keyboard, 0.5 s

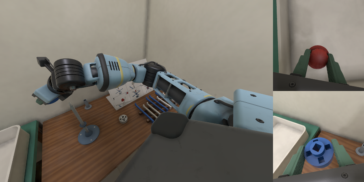R -357 244 279, -80 57 20, 25 0 97, 55. L -598 362 -127, -17 91 38, 92 1 39, 34. Base. Head -50 38. Camera 1297, 0 61 79, 100 0 0

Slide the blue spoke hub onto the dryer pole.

R> d36 r1 s73 x12 L> x12
